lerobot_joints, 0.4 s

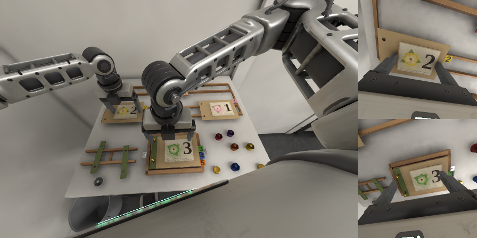R joints 96 24 -101 129 -92 80 -61, 277 -44 862, 0 1 -100, -24 -97 -1, 110. L joints 84 26 -95 87 85 -83 47, 479 97 818, 0 0 -100, -24 -97 0, 97. Torso joints 343. Base. Head -17 55. Camera 109 -21 1205, 55 -17 -82, -29 -96 0
{"right_j1.pos": 96.0, "right_j2.pos": 23.8, "right_j3.pos": -101.1, "right_j4.pos": 129.0, "right_j5.pos": -91.5, "right_j6.pos": 79.5, "right_j7.pos": -61.4, "right_grip.pos": 100, "left_j1.pos": 83.9, "left_j2.pos": 26.5, "left_j3.pos": -94.5, "left_j4.pos": 87.1, "left_j5.pos": 84.9, "left_j6.pos": -82.5, "left_j7.pos": 47.3, "left_grip.pos": 88, "t1.pos": 342.8, "forward.pos": 0.0, "left.pos": 0.0, "turn_left.pos": 0.0, "pan.pos": -17.0, "tilt.pos": 55.0}

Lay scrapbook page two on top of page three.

{"right_j1.pos": 98.1, "right_j2.pos": 46.5, "right_j3.pos": -105.1, "right_j4.pos": 136.2, "right_j5.pos": -92.9, "right_j6.pos": 79.4, "right_j7.pos": -77.0, "right_grip.pos": 100, "left_j1.pos": 88.4, "left_j2.pos": 23.9, "left_j3.pos": -93.1, "left_j4.pos": 96.1, "left_j5.pos": 88.1, "left_j6.pos": -86.5, "left_j7.pos": 58.4, "left_grip.pos": 78, "t1.pos": 343.4, "forward.pos": -0.1, "left.pos": 0.0, "turn_left.pos": 0.0, "pan.pos": -17.0, "tilt.pos": 55.0}
